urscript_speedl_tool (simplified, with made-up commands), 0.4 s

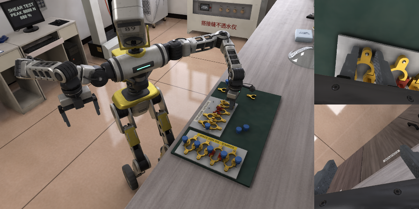R -341 584 669, 0 100 0, 87 0 49, 110. L 354 847 989, 0 100 0, -53 0 -85, 27. Base. Camera 881, -5 63 78, 100 8 0

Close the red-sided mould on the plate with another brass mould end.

right: speedl(in_tool([0.000, 0.000, 0.000, 0.00, 0.00, 0.00]), a=5)
right: rq_move(0)
left: speedl(in_tool([0.005, -0.014, -0.041, 0.00, 0.00, 0.00]), a=5)
left: rq_move(192)
set_base([0.000, 0.000, 0.000])
